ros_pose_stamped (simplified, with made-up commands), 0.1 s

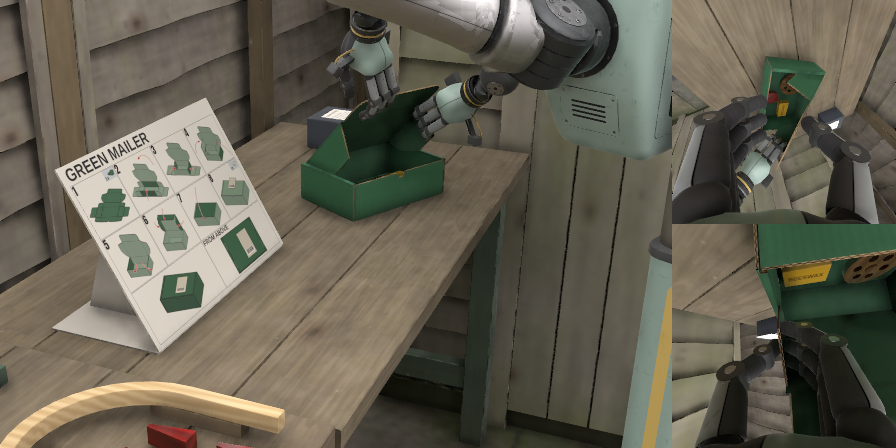R 551 -97 143, 79 -6 -61, 10 99 3, 0, tips 0 -10 144, 23 4 145, 0 5 146, -23 6 146. L 493 164 260, 35 -28 -90, 94 8 34, 40, tips 0 30 145, 23 -28 147, 0 -28 147, -23 -28 146. Base. Camera -632 1334 702, 66 -65 -39, -70 -71 1
right_pose: {position: {x: 0.5515, y: -0.0972, z: 0.1429}, orientation: {x: 0.053, y: 0.895, z: -0.010, w: 0.444}}
right_gripper: {position: 0.0000}
right_thumb: {thumb_x: 0.0000, thumb_y: -0.0100, thumb_z: 0.1444}
right_index: {index_x: 0.0230, index_y: 0.0040, index_z: 0.1455}
right_middle: {middle_x: 0.0000, middle_y: 0.0049, middle_z: 0.1464}
right_ring: {ring_x: -0.0230, ring_y: 0.0064, ring_z: 0.1457}
left_pose: {position: {x: 0.4927, y: 0.1638, z: 0.2595}, orientation: {x: 0.679, y: 0.698, z: 0.022, w: 0.226}}
left_gripper: {position: 0.0397}
left_thumb: {thumb_x: 0.0000, thumb_y: 0.0295, thumb_z: 0.1447}
left_index: {index_x: 0.0230, index_y: -0.0276, index_z: 0.1467}
left_middle: {middle_x: 0.0000, middle_y: -0.0279, middle_z: 0.1467}
left_ring: {ring_x: -0.0230, ring_y: -0.0279, ring_z: 0.1463}
base: {forward: 0.0000, left: 0.0000, turn_left: 0.000}

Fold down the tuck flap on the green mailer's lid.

right_pose: {position: {x: 0.5514, y: -0.0972, z: 0.1414}, orientation: {x: 0.054, y: 0.896, z: -0.010, w: 0.440}}
right_thumb: {thumb_x: 0.0000, thumb_y: 0.0094, thumb_z: 0.1341}
right_index: {index_x: 0.0230, index_y: -0.0065, index_z: 0.1399}
right_middle: {middle_x: 0.0000, middle_y: -0.0070, middle_z: 0.1406}
right_ring: {ring_x: -0.0230, ring_y: -0.0011, ring_z: 0.1430}
left_pose: {position: {x: 0.4940, y: 0.1258, z: 0.2710}, orientation: {x: 0.731, y: 0.631, z: 0.001, w: 0.261}}
left_gripper: {position: 0.0399}
left_thumb: {thumb_x: 0.0000, thumb_y: 0.0298, thumb_z: 0.1445}
left_index: {index_x: 0.0230, index_y: -0.0276, index_z: 0.1464}
left_middle: {middle_x: 0.0000, middle_y: -0.0280, middle_z: 0.1467}
left_ring: {ring_x: -0.0230, ring_y: -0.0281, ring_z: 0.1460}
base: {forward: -0.0001, left: 0.0000, turn_left: 0.000}
